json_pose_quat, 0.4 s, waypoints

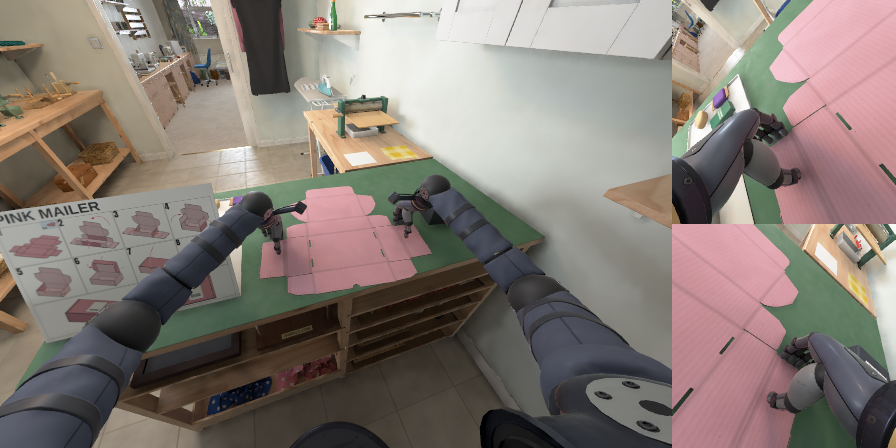R 625 -378 20, -14 1 -99, 99 -7 -14, 57, tips 15 11 124, 21 83 126, 4 83 125, -12 83 122, -27 85 109. L 656 40 19, -14 1 -99, -99 7 14, 56, tips 15 -11 124, 21 -80 125, 4 -83 125, -13 -83 122, -27 -85 109. Base. Head -14 42. Camera 130 -20 547, 72 -18 -67, -24 -97 0
{"right": {"position": [0.625, -0.378, 0.020], "rotation": [0.051, -0.731, -0.679, 0.046], "gripper": 0.057, "thumb": [0.015, 0.011, 0.124], "index": [0.021, 0.083, 0.126], "middle": [0.004, 0.083, 0.125], "ring": [-0.012, 0.083, 0.122], "little": [-0.027, 0.085, 0.109]}, "left": {"position": [0.656, 0.040, 0.019], "rotation": [0.048, 0.679, -0.730, -0.052], "gripper": 0.056, "thumb": [0.015, -0.011, 0.124], "index": [0.021, -0.080, 0.125], "middle": [0.004, -0.083, 0.125], "ring": [-0.013, -0.083, 0.122], "little": [-0.027, -0.085, 0.109]}, "base": [0.000, 0.000, 0.000], "head": [-0.243, 0.733]}

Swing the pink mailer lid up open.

{"right": {"position": [0.574, -0.376, 0.015], "rotation": [0.061, -0.760, -0.645, 0.052], "gripper": 0.054, "index": [0.021, 0.079, 0.125], "middle": [0.004, 0.082, 0.125]}, "left": {"position": [0.641, 0.036, 0.014], "rotation": [0.053, 0.647, -0.758, -0.060], "gripper": 0.055, "thumb": [0.015, -0.012, 0.124], "middle": [0.005, -0.082, 0.125]}, "head": [-0.245, 0.732]}
